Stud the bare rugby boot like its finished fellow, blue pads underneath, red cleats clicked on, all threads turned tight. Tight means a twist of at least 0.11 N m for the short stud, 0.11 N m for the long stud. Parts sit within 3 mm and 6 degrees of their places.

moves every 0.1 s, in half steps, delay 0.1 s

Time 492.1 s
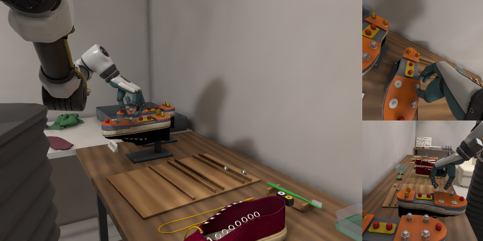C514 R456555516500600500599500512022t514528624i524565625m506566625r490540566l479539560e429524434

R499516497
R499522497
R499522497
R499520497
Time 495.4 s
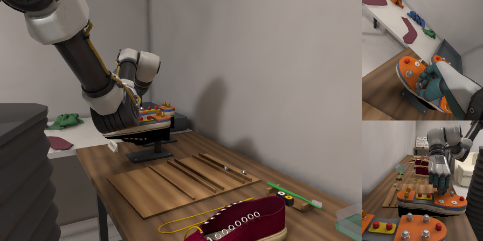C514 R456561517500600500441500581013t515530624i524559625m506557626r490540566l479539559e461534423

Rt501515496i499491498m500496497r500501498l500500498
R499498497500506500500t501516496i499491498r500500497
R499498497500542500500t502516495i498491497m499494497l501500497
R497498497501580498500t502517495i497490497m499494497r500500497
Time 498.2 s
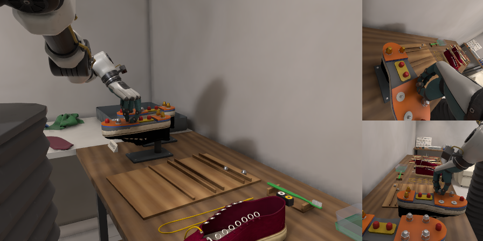C514 R456561516500600500590500456010t514533624i524558626m506557625r490543556l478542551e430504447

Rt500497500i499504500m500504500
Rt500496499i499505499m500505499
hold
Rm500502500
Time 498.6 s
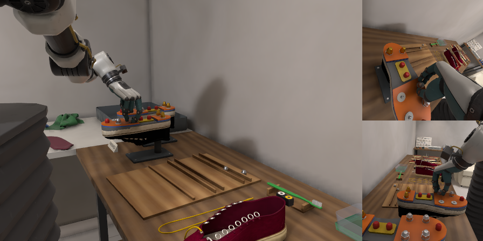C514 R456561517500600500590500456019t514528624i523563626m506561624r490543556l478542551e430504448

Rt501500500i500502500m500502500r500499502l500499501
R497496497500492500500i501501500m500502501r500500504l501497503
R497496497500470500500t501501501r500499504l500498504
R497498497500452500500r500498507l501498506
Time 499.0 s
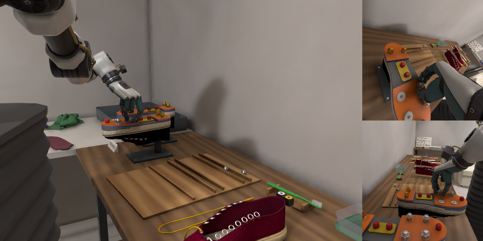C514 R456561517500600500593500464021t515528624i523564625m506564625r490542559l478540553e430508445

R498498495500444500500m501501500r500498505
R499496496500440500500t500501500r500499504l501500504
R499496497500422500500r500500502l500500502
R499498497500404500500
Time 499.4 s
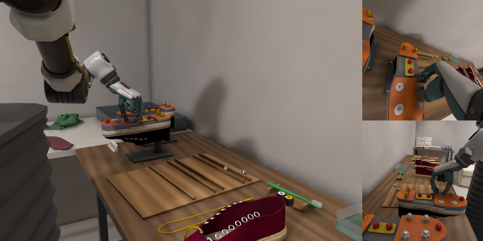C514 R456561516499600500600501508021t515529625i523564625m507565625r490540565l479539559e429524435

R499498497500390500500l500500501
R499496497503384499500
R499496497503382499500
R501496498500382500500
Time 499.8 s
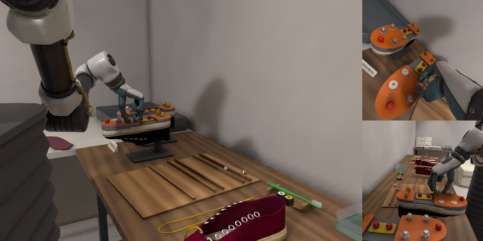C514 R456561516500600500564500577020t515529624i523564625m507565625r490541566l479539559e435537421

R500496500500382500500
R497496501500380500500
R496496499500380500500
R496496499499382502500
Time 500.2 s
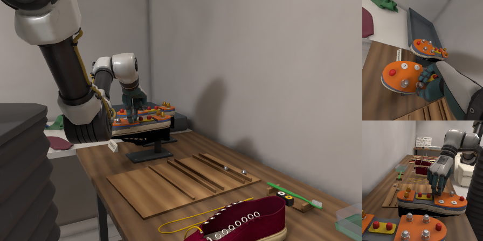C514 R456561516501600500487501599020t515529624i523564625m507565625r490541566l479539560e451539419

R498496499499380502500
R499496497499384502500
R499496497501424503500
R499496497501468504500
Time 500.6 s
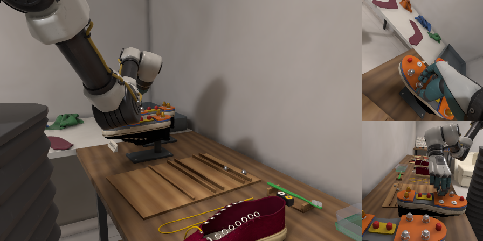C514 R456561517501600500427501568020t515529624i523564625m507565625r490541566l479539560e462532425

hold
hold
hold
hold
Rt500505500i500495500m500496500
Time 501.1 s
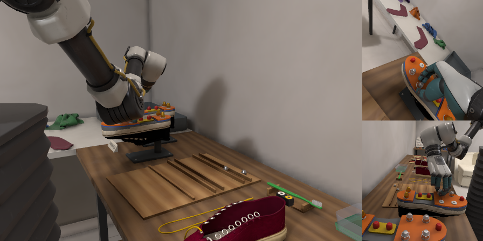C514 R456561516499600500422499563020t515529624i523564625m507565625r490541566l479539560e464530427

hold
Rt500501500i500495500m500495500
Ri500495500m500495500
Ri500499499m500495500
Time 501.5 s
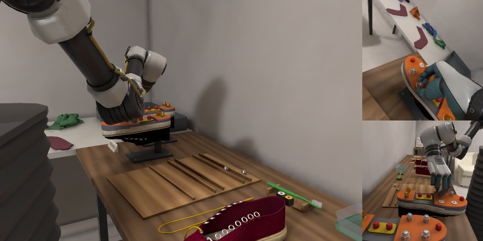C514 R456561516499600500422499563015t515531625i524560626m507560625r490541566l479539560e464530427

Rm500495500
Rt501506498i500497499m500499499
Rt501515496i499492499m499496498r500500498l500500498
R499496497501504498500t501516495i499492498m499496497r500500497l501500497
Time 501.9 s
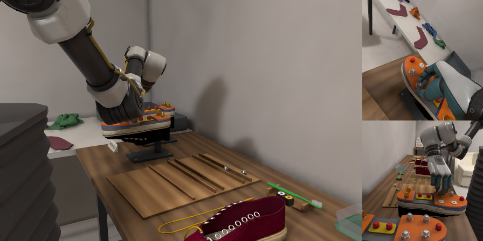C514 R456561517499600500422499563012t515531624i524558625m507557625r490541565l479539559e464530427

R497496497499542497500t502516495i498492497m499494497
R497496497498586499500t502517495i498491497m500493497r500500497l501501497
R497496497500610500500t503518495i498491497m500493497r500500497
R498496499500616500500t503520493i498489496m500492496l500500498
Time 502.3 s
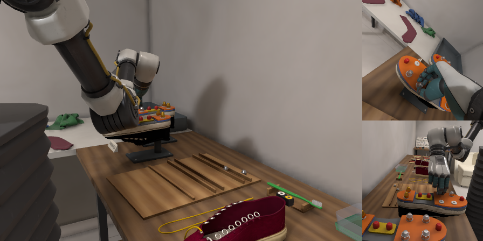C514 R456561516500600499461500592010t514532624i524558626m506557625r490540561l479540555e458537420

R496496499501618498500t504522492i497488495m499491495r500500497l500500498
R496496499501622498500t504522492l500500498
R496494499501620498500i497488495r500501497l500501498
R496494499501620498500t505522492m500492496l500501498
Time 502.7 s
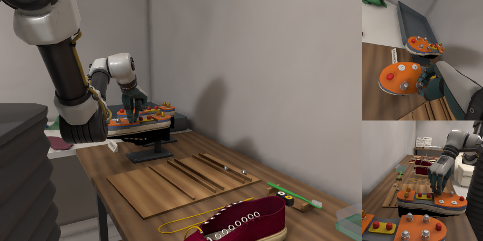C514 R456561516499600500532501595009t513533624i523558625m506556624r491540559l479540553e444540418

R496494499499618497500
R496494501499618497500r499501499l500501499
R496494501499616497500
R496494501501612498500
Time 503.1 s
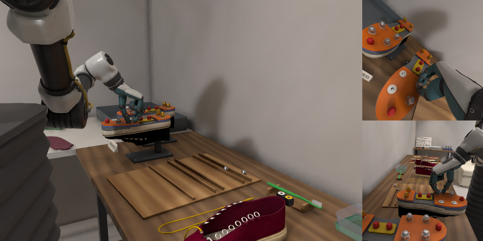C514 R456561516500600500595501532009t513533624i523557625m507556624r490542557l478541551e430530429

R497494501501596498500t506522492r500501499
R497494501500576500500
R497494501500564500500
R497494501500558500500
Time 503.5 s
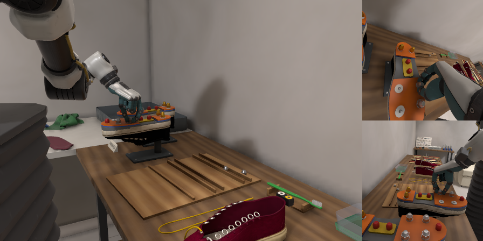C514 R456561516500600500598500480009t513533624i523558625m507557624r490543556l478542551e429518439

R499494502500544500500
hold
hold
hold
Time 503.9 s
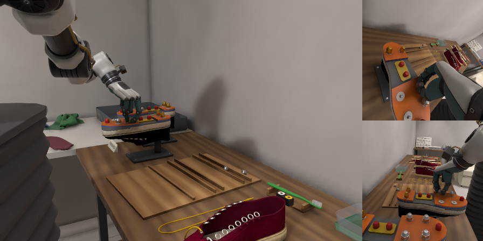C514 R455561516500600500590500457009t513533624i523558625m507557624r490543556l478542551e430505447

Rt508521492i498486495m499491496
Rt506517494i498489496m499493497
Rt502507498i499496499m500497499
Rt499499500i499501500m500501500
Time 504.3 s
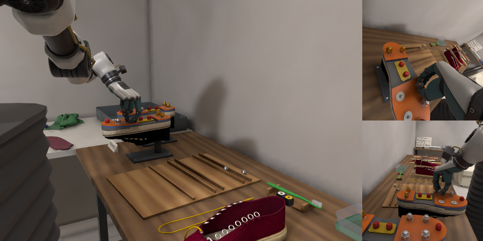C514 R455561516500600500590500457010t513533624i523558625m506557625r490543556l478542551e430505447

R500494500t500497500i500503500m501503500
Rt500496500i500504500m500505500
hold
hold
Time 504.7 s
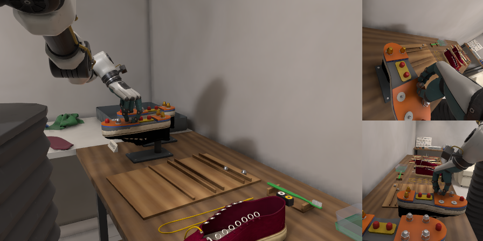C514 R456561517500600500590500457018t513529624i523562626m507562625r490543556l478542551e430505447

Rt501500500i500502500m500502500r500499502l500499501
R497496497500498500500r500499504l501497503
R497496497500480500500t502501500r500497505l501498505
R497496497500460500500r500499506l500499504
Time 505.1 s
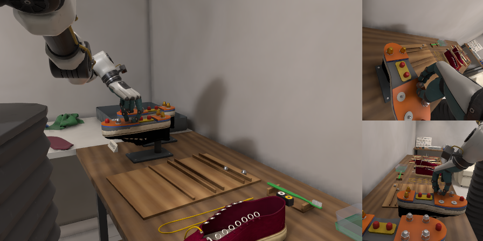C514 R456561517500600500592500461020t514529624i523564626m507564625r490541560l479539554e430507446

R498498495500448500500l500500503
R499496496500444500500m500501500r500501503
R499496497500428500500r500500502l501500502
R499498497500410500500r500500502
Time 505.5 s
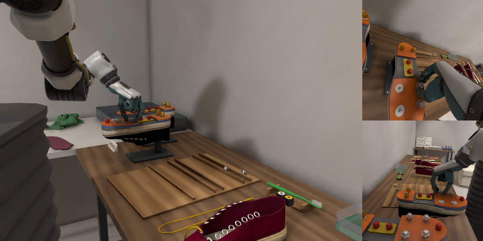C514 R456561516499600500600501501020t515529624i523564626m507564625r490541564l479539557e429523436

R497498497500396500500l500500502
R499496497501386498500
R499496497501382498500l500500501
R499496497502382501500
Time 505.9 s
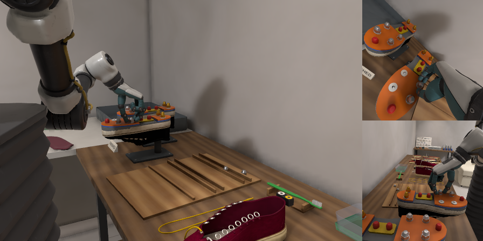C514 R456561516500600500578500563020t515529624i523564626m507565625r490541566l478539559e432534425

R498496499502380501500
R498496499500380500500
R498496499500380500500
R498496499500380500500
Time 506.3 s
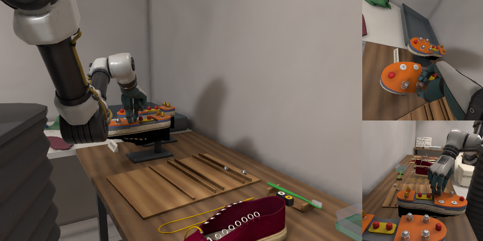C514 R456561516501600500495500600020t515529624i523564626m507565625r490541566l479539559e449540418

R496496499499380502500
R497496497499380502500
R499494497499404502500
R499494497499450502500i501501499
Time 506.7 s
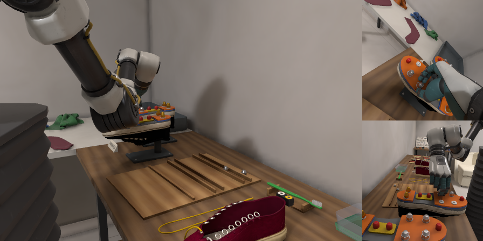C514 R456561516501600500426500568020t515529624i523564626m507565625r490541566l479539559e462531426

Ri501501499
R497496497499500502500i500501500
R499496497
hold
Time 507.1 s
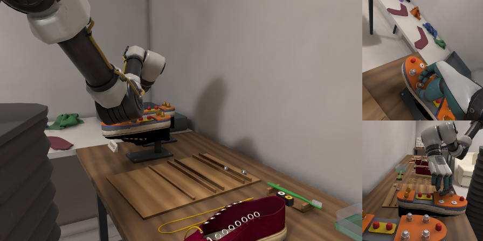C514 R455561516500600500422500563021t515529624i524565625m507565625r490541566l479539559e463530427

Rt500502500i500498500m500498500
R499496497t500504500i500495500m500496500
Rt500504500m500496500
Rt500499500i500495500m500496500
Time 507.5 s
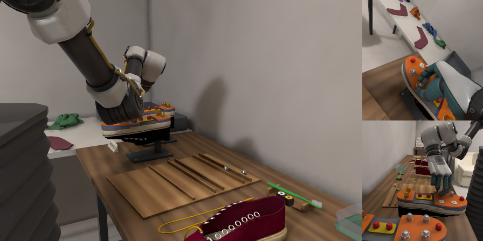C514 R455561516500600500422500563016t515531624i524561625m507561625r490541566l479539559e463530427

Ri500495500m500496500
Ri500495500m500496500
Ri500494500m500501500
Rt501507499i499497499m500498499
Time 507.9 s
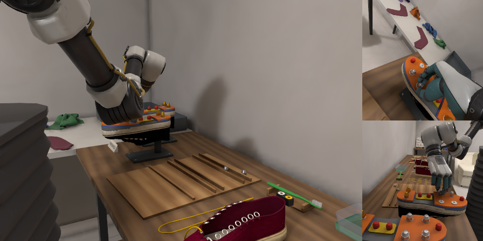C514 R455561516500600500422500563014t515529624i524557626m507559625r490541566l479539559e463530427

Rt502515496i499495497m499495497r500500497l500500498
Rt501513497l501500497
Rt501510497r500500497
R498496499500532500500t501512497i498493498m500494498r500500497l501501497
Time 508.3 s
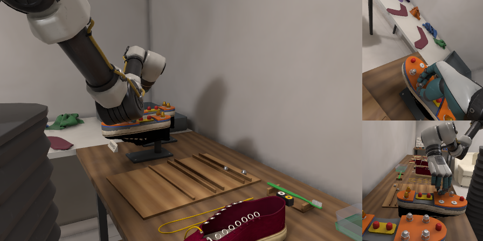C514 R455561516500600500422500563010t515532624i524557625m506559625r490541563l479539557e463530427

R498496499500578500500t501513496i498493497m500493497r500500497
R499496497501610498500t501514495i498492497l500500498
R499496497501618498500t501516494i498491496m500492496r500500497l500500498
R501496498500618500500t501518494m499490496l500500498
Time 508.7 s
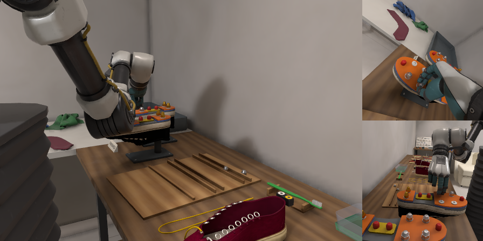C514 R455561516500600500477500597010t515533624i524556625m506559625r490540560l479540554e454539419

R501496496500618500500t501519493i498490496m499489495r500501497l500501498
R501496496499618497500m499490495l500501498
R499496496499620497500t501513496i498493498m500492497
R499496496499620497500t501515495i498492497m500491496r499501499l500501499
